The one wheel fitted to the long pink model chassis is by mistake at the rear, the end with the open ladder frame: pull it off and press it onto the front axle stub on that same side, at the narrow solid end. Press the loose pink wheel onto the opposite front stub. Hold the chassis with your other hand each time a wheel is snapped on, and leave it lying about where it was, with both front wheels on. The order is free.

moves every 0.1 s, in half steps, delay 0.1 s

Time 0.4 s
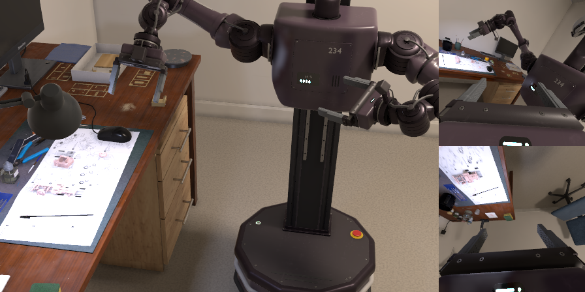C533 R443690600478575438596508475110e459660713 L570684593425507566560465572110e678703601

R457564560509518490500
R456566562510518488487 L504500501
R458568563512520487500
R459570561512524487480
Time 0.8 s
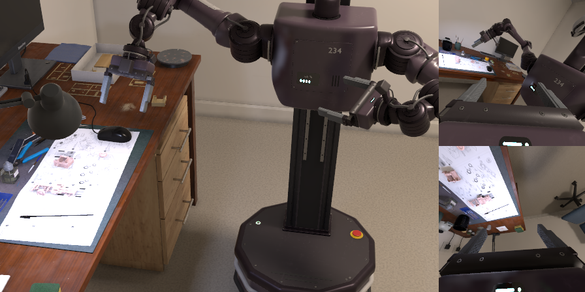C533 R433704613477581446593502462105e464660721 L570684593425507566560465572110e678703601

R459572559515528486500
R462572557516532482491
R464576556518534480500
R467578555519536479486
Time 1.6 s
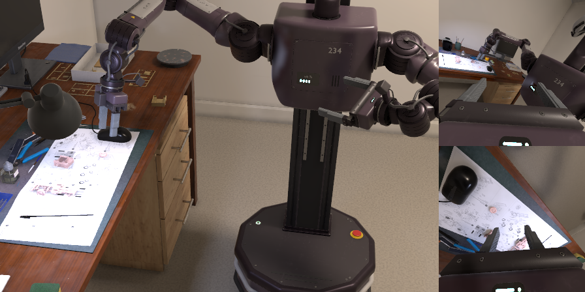C533 R416740637486597483559494419054e461659716 L570684593425507566560465572110e678703601

R479562542518532480500e472508454
R483550535513526485496
R488536526511520491500
R492522519508514494500
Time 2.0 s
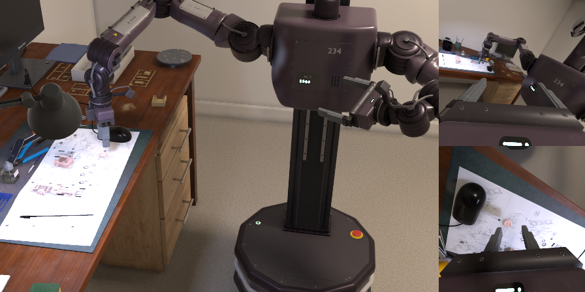C533 R411754646498600498537499407042e454662705 L570684593425507566560465572110e678703601

R497512511504508495500e493500483
Re497498491
hold
hold
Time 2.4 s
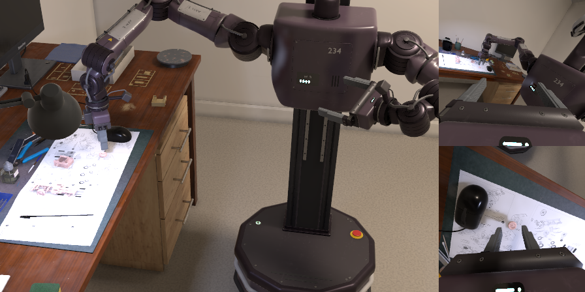C533 R410756648500600500533500406042e453662703 L570684593425507566560465572110e679703601

L501498502
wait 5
R503496503
hold
hold
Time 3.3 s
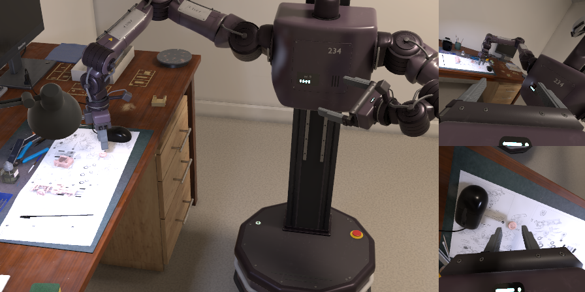C533 R411755648500600500533500406042e453662704 L570684593425507566560465572110e678703601

R502500501500500500495
R500514500
R498530499499502502494
R498534499
R498528501
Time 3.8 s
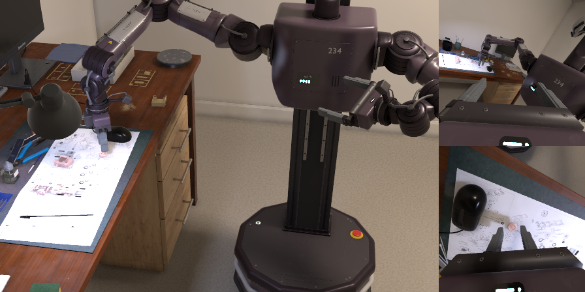C533 R410759647500600500533500406036e453663703 L570684593425507566560465572110e678703601

R500520500500500500500
R501514502
R501508502
hold
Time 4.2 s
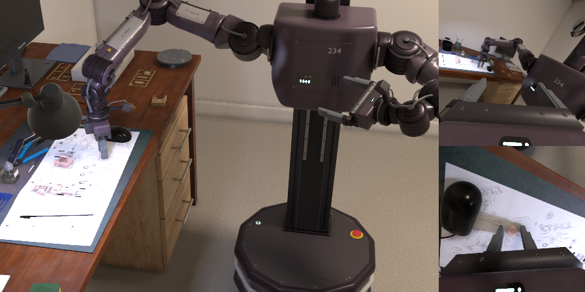C533 R410765647500600500533500405036e451665701 L570684593425507566560465572110e678703601

hold
R502496501500500500479
hold
hold
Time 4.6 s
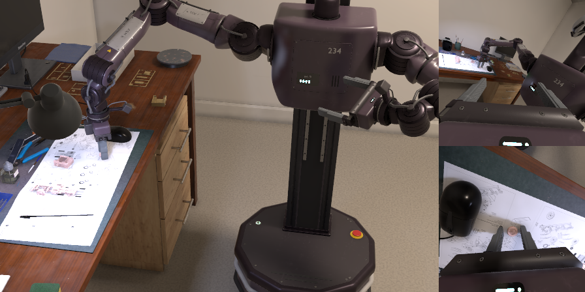C533 R410765647500600500533500405036e451665701 L570684593425507566560465572110e678703601

hold
hold
hold
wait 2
R504472499 L485508495508496500500
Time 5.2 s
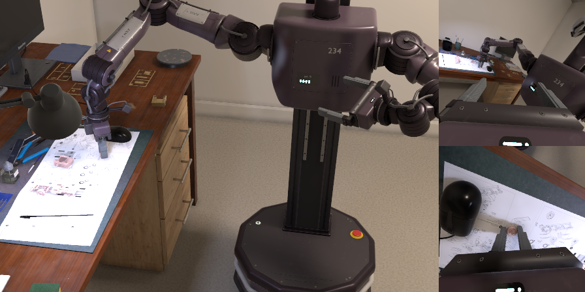C533 R410765647500600500533500405023e451665701 L570684593425507566560465572110e678703601

R508446494497502497500 L464518487517490499500
R530444471489512486500 L449526481526486497500
R555456443480522475500e500498500 L439530475530482497497
R568464427474528467500e499504502 L431534473534480498500
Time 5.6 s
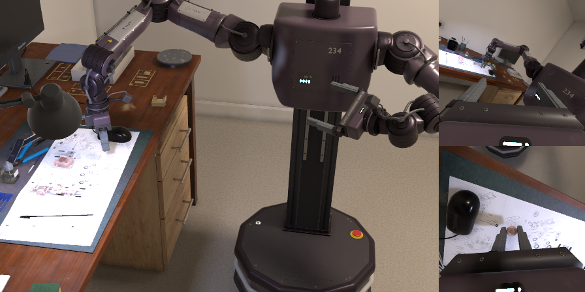C533 R416754640509599492523490403023e453663703 L559690589419497559552451569110e673713601

R574466420472530462500 L429536472534480498489
R575466416470532462500 L429536472535480496500
R575466416470532462500 L429536472535480496481
R573464416470532462500 L431538471535478496500
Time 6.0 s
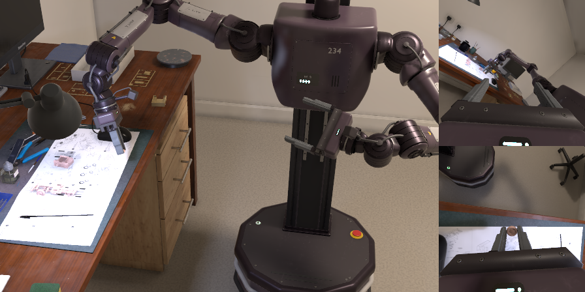C533 R430748624529591469497469405023e453665705 L544697583412487546543434562092e665722602

R573464416470532462500 L432538469535478496491
R572464415470532462500 L430538469534480498500
R571462417470532462500 L430538470534480498492
R569462416469532464500 L430538470535480496500
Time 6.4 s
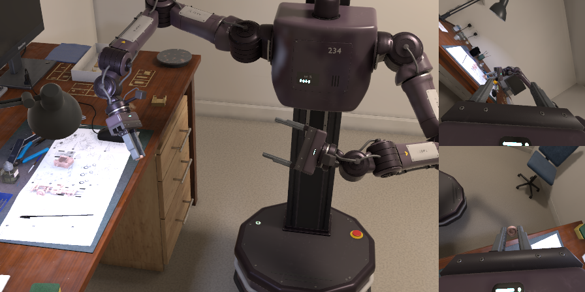C533 R446740605542570442464455418023e454671711 L528705576406479528532418547075e655733605

R569462416469532464500 L431538471535480496483
R567460418470534462500 L432540469535478496500
R567460418468534461500 L432540469535478496482
R566460420467532463500 L433540472535480496500
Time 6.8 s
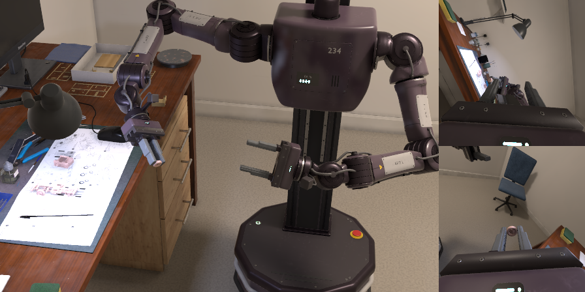C533 R462731584540538417430455445023e455680714 L511715568403477504523406525043e639742610

R563460421469532464500 L435536472532482497493
R561460422471532464500 L440526476523486499500
R557462429473532465500 L446514484515490498500
R547468441476528470500 L453500490509494498500
